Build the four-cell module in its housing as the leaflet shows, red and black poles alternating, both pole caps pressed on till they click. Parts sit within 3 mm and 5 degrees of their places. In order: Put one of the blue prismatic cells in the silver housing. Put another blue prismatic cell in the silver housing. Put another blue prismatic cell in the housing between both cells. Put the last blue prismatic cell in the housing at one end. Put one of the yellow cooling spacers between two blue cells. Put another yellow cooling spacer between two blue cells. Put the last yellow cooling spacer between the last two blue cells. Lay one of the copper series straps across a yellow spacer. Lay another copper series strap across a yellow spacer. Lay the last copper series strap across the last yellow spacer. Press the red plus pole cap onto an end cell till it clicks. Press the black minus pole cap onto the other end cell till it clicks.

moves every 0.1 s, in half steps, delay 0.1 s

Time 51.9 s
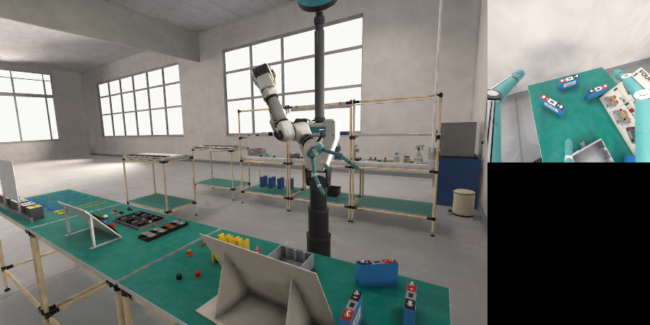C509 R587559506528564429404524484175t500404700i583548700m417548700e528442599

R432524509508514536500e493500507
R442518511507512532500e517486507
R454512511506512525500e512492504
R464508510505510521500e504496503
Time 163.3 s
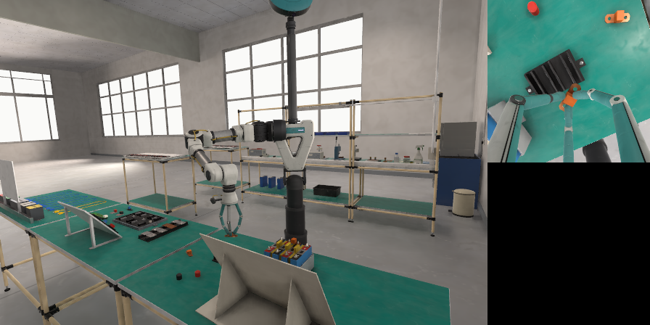C509 R485628545500600500515500599017t500486699i514507699m487507699e436520610

R617462402500550500500e558498378
R618464398498548500500e569496377
R618468398498546500500
R620470396498542500500
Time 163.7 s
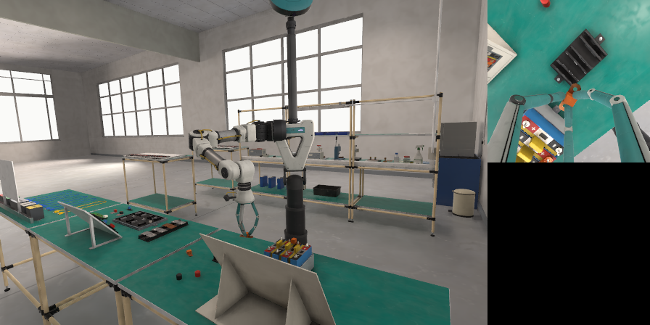C509 R503623528500600500541500591017t500486699i514507699m487507699e447520590

R618478400498536500500
R613486403498528500500
R596500418498520500500
R570518443m507498498
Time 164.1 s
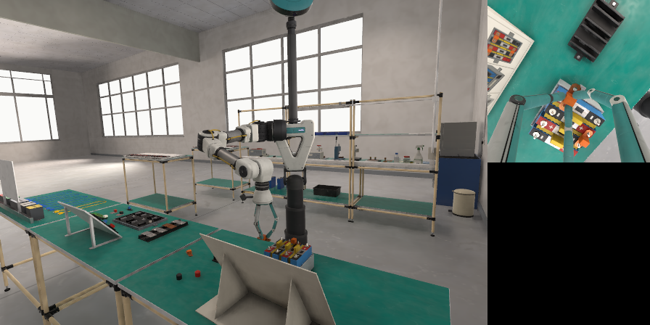C509 R521620512500600500556500583017t500486699i514507699m487507699e461522573

R542524466
hold
hold
R504500501
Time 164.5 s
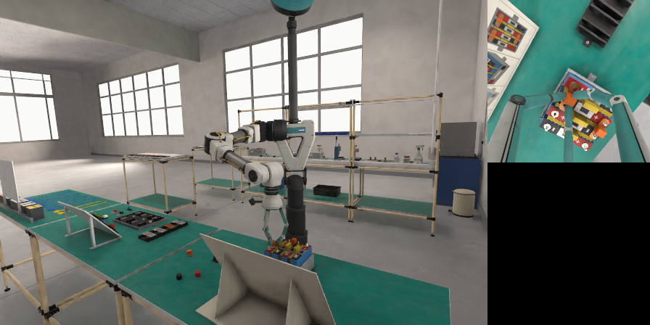C509 R526624508500600499558501581017t500486699i514507699m487507699e467524569

hold
hold
R502500500
R498500498502502502500
R498504498
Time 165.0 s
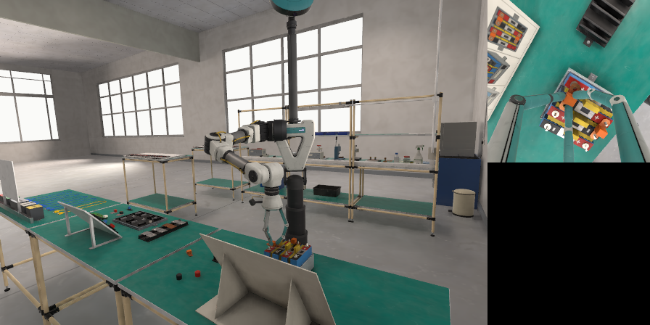C509 R526624507500600499558501581017t500486699i514507699m487507699e467524569

R500506500
R502510502
R502510502
R502512502
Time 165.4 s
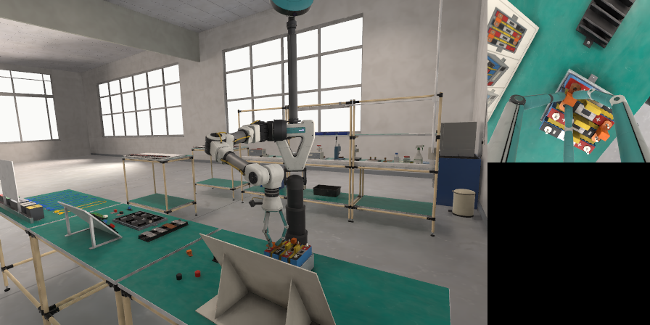C509 R526626507499600500559501581017t500486699i514507699m487507699e468525568

R502512502
R502512502
R502512502
Rt500504499i493498498
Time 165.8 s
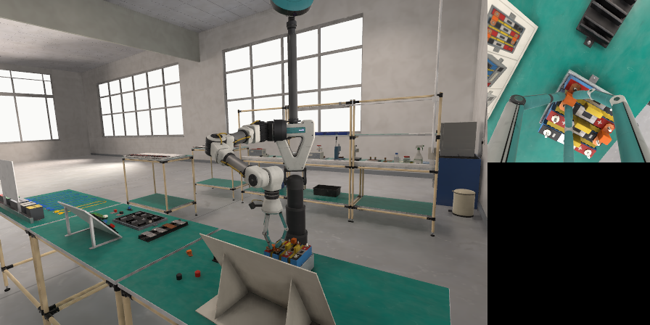C509 R526628507499600500559501581017t500486699i514507699m487507699e468526568

hold
hold
hold
Rt500501499i496499499m504499499
R504496503t500499500i500499500m500499500
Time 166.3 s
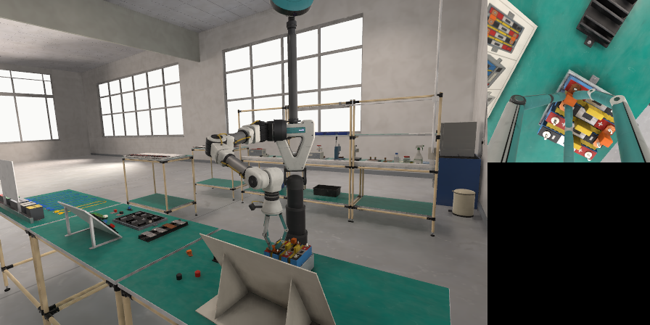C509 R526629507499600500559501581016t500487699i514508699m487508699e468527568

Ri501500500m499500500
Rt500498500i501501500m498501500
Rt500498500i502502500
Rt500498500m498501500
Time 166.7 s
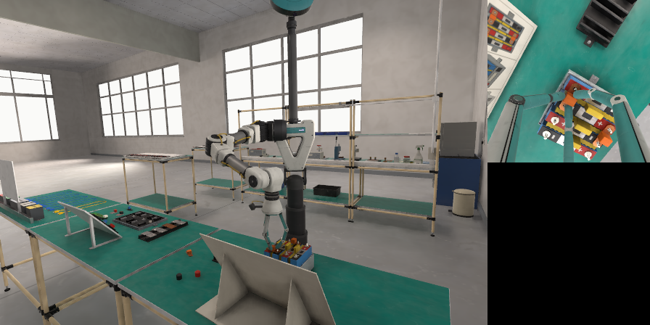C509 R526629507499600500559501581020t500485699i515508699m485508699e468526568

hold
Ri499499500
R499484504t500495500i502501500m496502500
R493462507498502502500m496503500
R470450520489504506500t500496500i503502500m497502500e459460528
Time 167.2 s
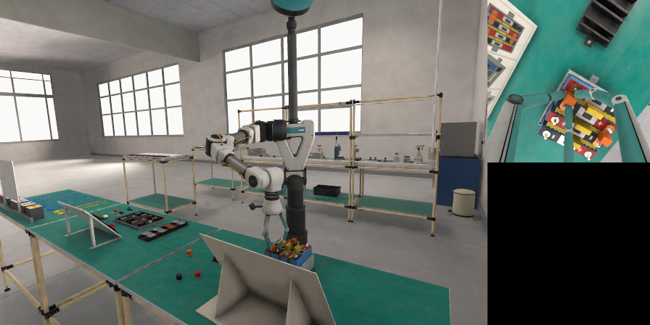C509 R525627507499600500559501581029t500480699i518510699m481511699e467526568

R437454540474506512500
R407472562457508517500
R389488575446510522500t500499500
R386500579440512523500
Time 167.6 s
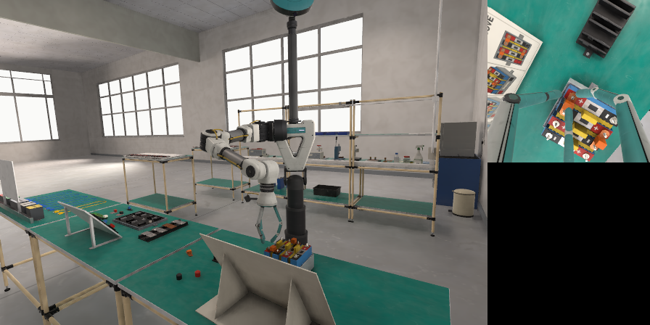C509 R515622512492599485561517577031t500478699i519511699m480511699e454518580

R386508579436514522500
R382514578438516518500
R376516579443518513500e422520645
R366518579457518505500e430512659
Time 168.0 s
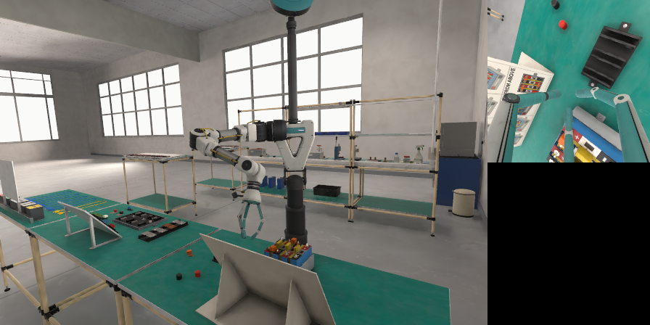C509 R494623523479586454563548561032t500478699i519511699m480511699e440520601

R360520578474518498500e439498666
R354522576496518489500
R354524574517520481500
R357524568537520474500
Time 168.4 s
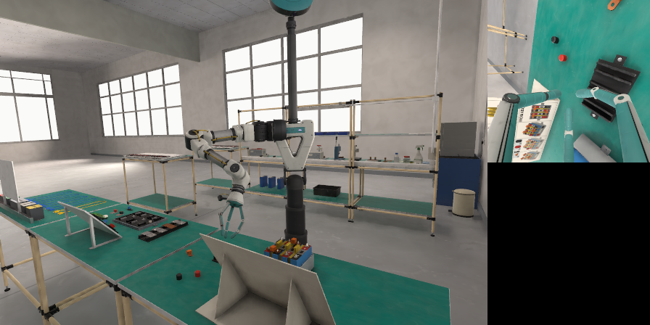C509 R471626535475580445569554548032t500478699i519511699m480511699e431519627

R365522559548518467500
R372522550554516466500
R377524545558514465500
R380528543556514469500
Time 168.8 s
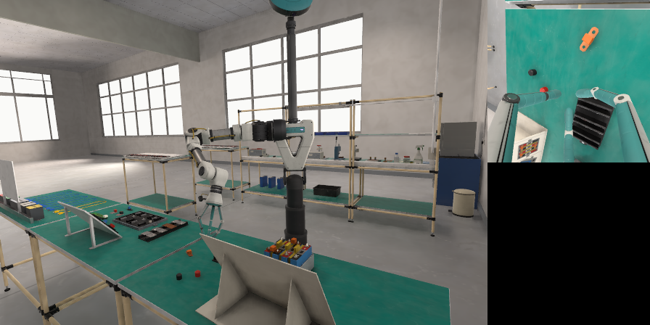C509 R449632546485594471581529551032t500478699i519511699m480511699e430518638

R383534546551512472500
R398540544538508480500
R423542538522504487500
R451536528
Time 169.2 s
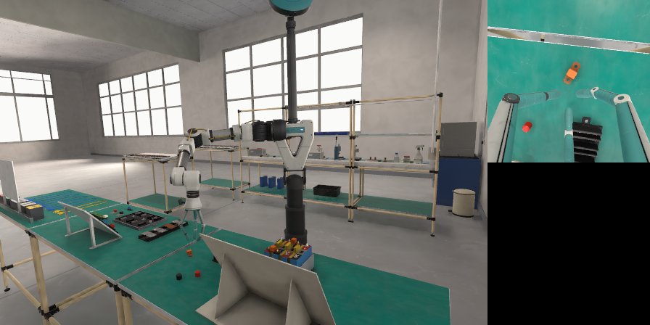C509 R431638555499600498587502549032t500478699i519511699m480511699e430519633

R477522517
hold
R499500504
hold
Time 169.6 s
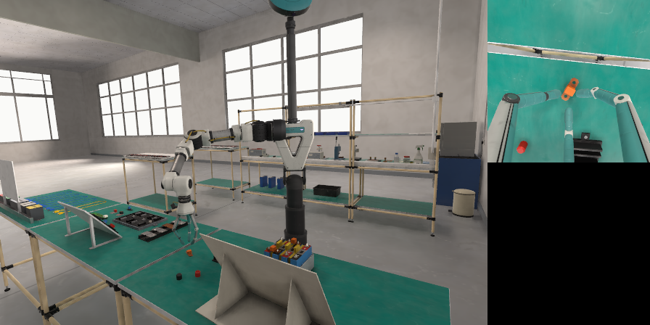C509 R426642558500600500587500549032t500478699i519511699m480511699e430520633

hold
R504516503
R506534503500502502500
R506550503e505512468
R504552503t500501500i498499500m502499500
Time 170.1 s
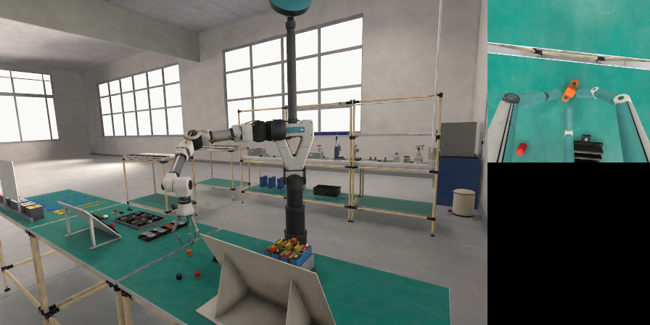C509 R427647558500600500587500549032t500478699i519511699m480511699e431521631

R504546503t500507500i496498500m507496500
R502536502t500509500m504498500
R504522503t500504500i496498500m504498500
Rt500503500i496498500m503498500
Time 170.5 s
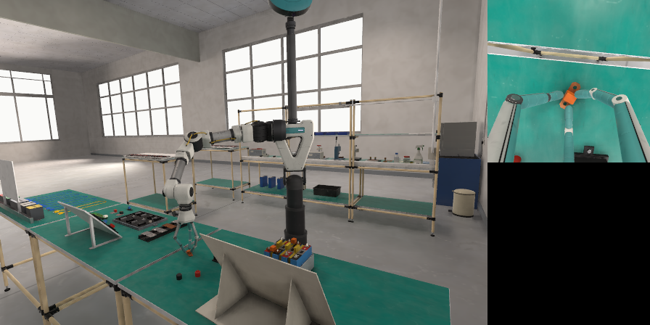C509 R427654558500600500587500548021t500485699i516509699m485509699e432523627

R504500503
Rt500503499i496498498m504498498
Rt500503499i495497498m505498498
Rt500505499i494497498m506497498
Rt500503500i495498499m505498499
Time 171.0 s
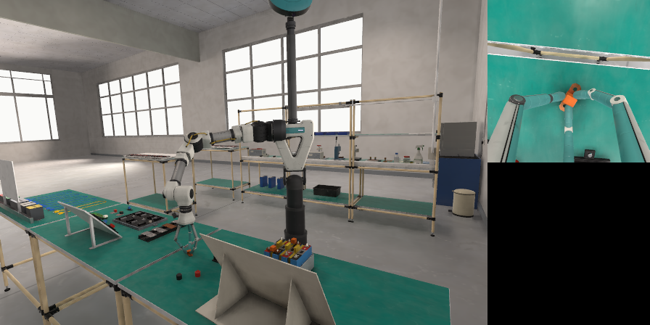C509 R426654558500600500587500548017t500487699i514508699m487507699e432523627

R504494503
R506480501t500503499
R511458498
R533438485500498500500
R566426468500494500500
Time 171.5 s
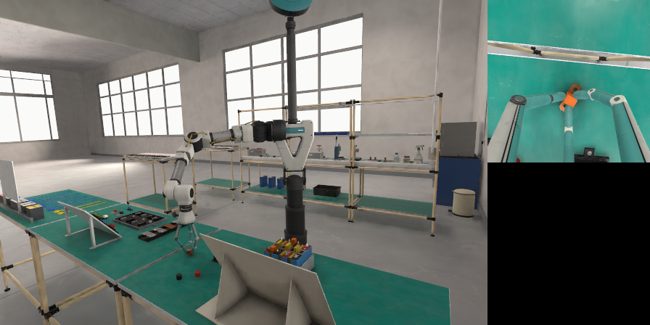C509 R427651557500600500587501548017t500487699i514508699m487508699e431522629

R601426450500490500500
R624428435500488500500
R637434429500486500500e513482435
R642438426500484500500e519484420
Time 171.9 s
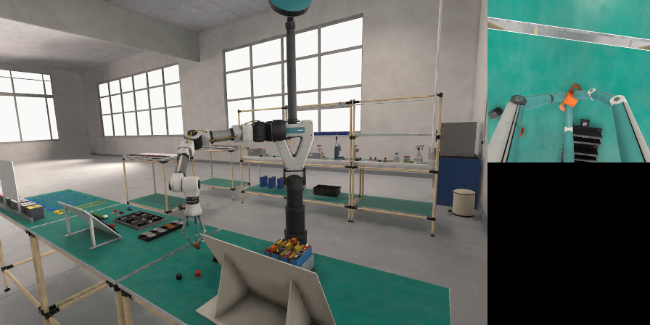C509 R442640549500600499585501553017t500487699i514508699m487508699e432519624

R646442424500484500500
R646446426502482500500
R646450426502482500500
R646452424500480500500
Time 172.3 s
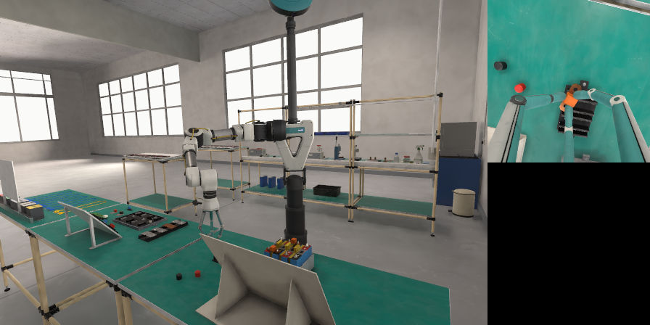C509 R468630535499600500579501562017t500487699i514508699m487508699e436517608

R648456425500480498500e552488395
R648456425500480498500
R648460423500480500500
R650462423500480500500i494498498m506498498
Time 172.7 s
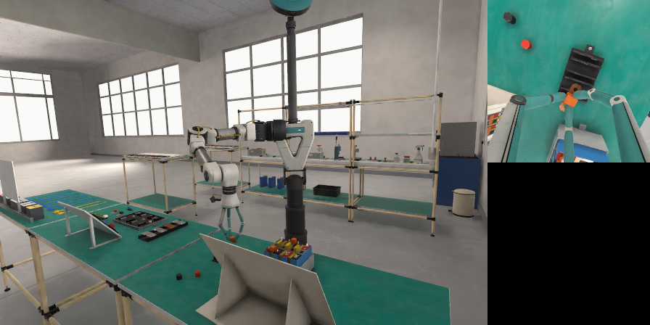C509 R488625524500600500572500569017t500487699i514508699m487508699e446515590

R650466423498480500500
R650468423498482500500e594494398
R650474423498484500500
R653478421498486500500
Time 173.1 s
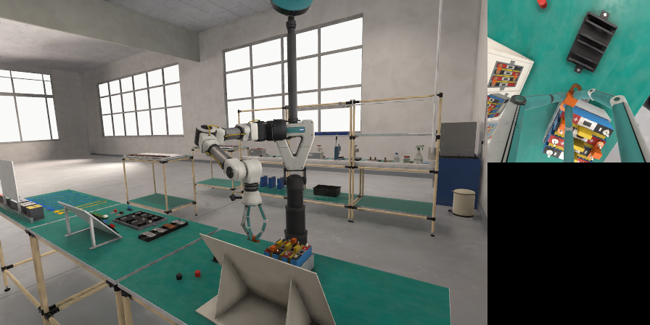C509 R512620512500600500565500576016t500488699i514508699m487508699e461514573

R648490425498488500500
R639504429500490500500
R615520444
R581536463
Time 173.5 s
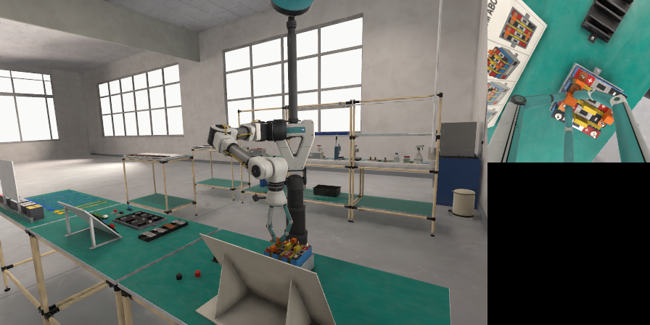C509 R535619499499600500559500580016t500488699i514508699m487508699e480517559

R546538481498498500500
R519526493
hold
hold
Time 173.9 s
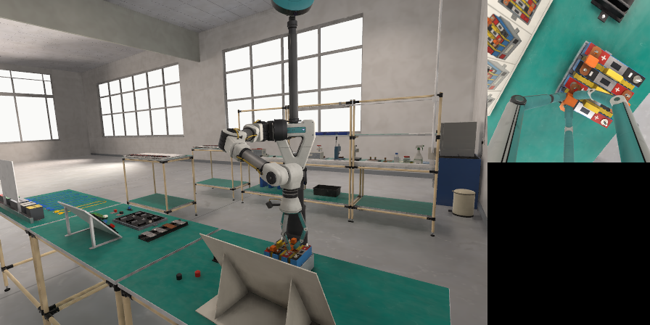C509 R543624495499600500558500581016t500488699i514508699m487508699e486521557

hold
R502498502
hold
hold
R502498502
R500498502
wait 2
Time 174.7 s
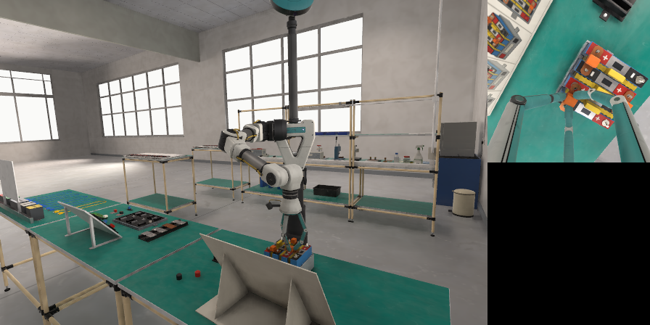C509 R542624495500600500558500581016t500488699i514508699m487508699e486521557

hold
R502500502502500500500
R502504500
R502508500t500502499i493499498
R502510500
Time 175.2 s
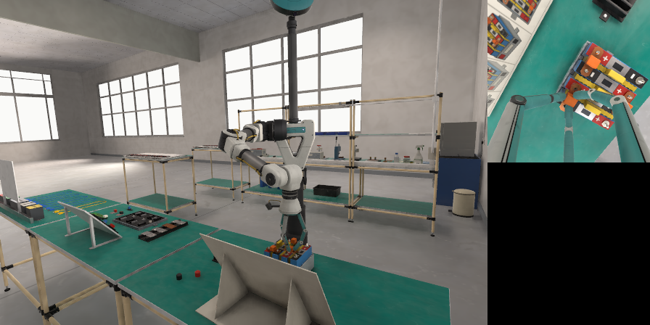C509 R542625495500600501558500581016t500488699i514508699m487508699e486521556

R502512502
R502512502
R504512503
R504512503
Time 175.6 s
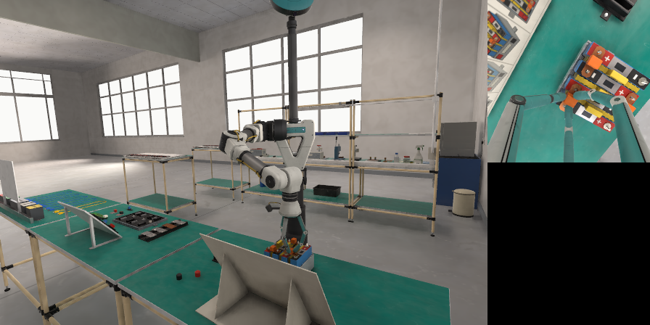C509 R542627495500600501558500581016t500488698i514509699m486508699e487523556

hold
hold
Rt500501500m506499499
hold
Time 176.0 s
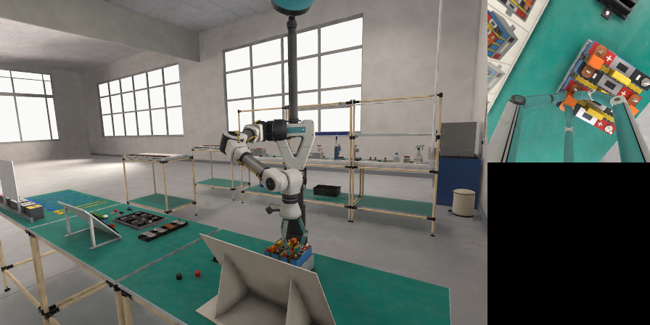C509 R542629495500600501558500581016t500488698i514509699m487508699e487523556

hold
Rt500501500i497499499m503499499
R502496500t500500499i499500500m500499500
Rt500499500i501501500m499500500
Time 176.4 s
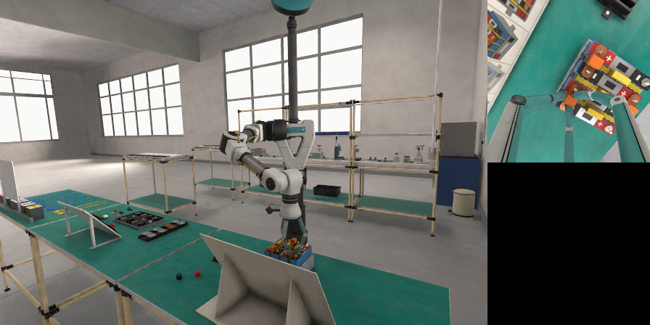C509 R542629495500600501558500581017t500487699i514509699m487508700e487523556

Rt500498500i501501500m498501500
Rt500497501i502501500m498501500
Rt500498500m498501500
Rm497500500
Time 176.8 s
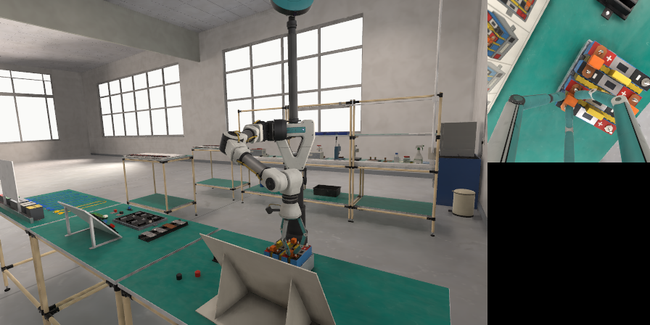C509 R542629495500600501558500581021t500485699i516510699m485510699e487523556

Ri501501500
R501486504t500494500i504502500m493502500
R497464504498502502500t500493501i505502500m492503500
R474452508489502504500i503501500
R441454515474502508500i501500500m500501500
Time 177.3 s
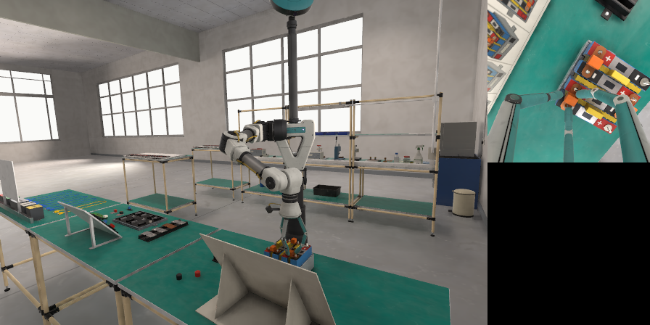C509 R541625495499600499559501581035t500478699i520512699m477513699e485521557

R409472526458500511500t500499500m502499500
R394486531443500513500t500499500e387444569
R387498534437498514500e390454577
R389506535435498514500e400474579
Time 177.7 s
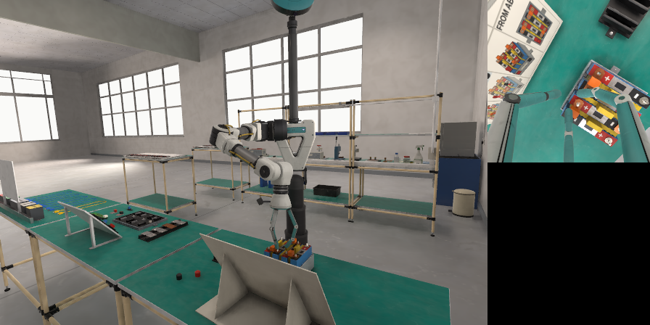C509 R527622496493597477558523578034t500477700i520512699m479512699e468512567

R385514534437498512500e403498586
R377520533442500511500e406518592
R366520529456500509500e411522599
R356524527e417514598
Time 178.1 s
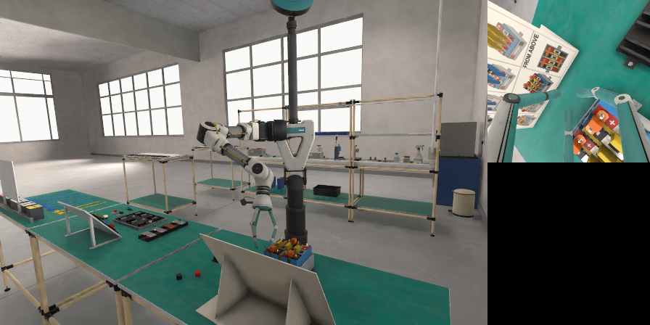C509 R507623499487583446555551565034t500477700i520512699m479512699e453513581

R352524523500500500500e425506597
R353528519525500496500e436510593
R358524511542502491500e453520575
R369522507555502487500e475528544
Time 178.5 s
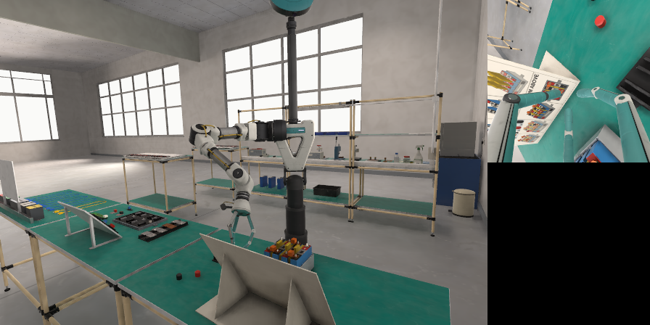C509 R483628503487583446555551566034t500477700i520512699m479512699e443514596

R378522504561500484500
R384524501566500482500
R391528500561498484500
R396536503555498485500
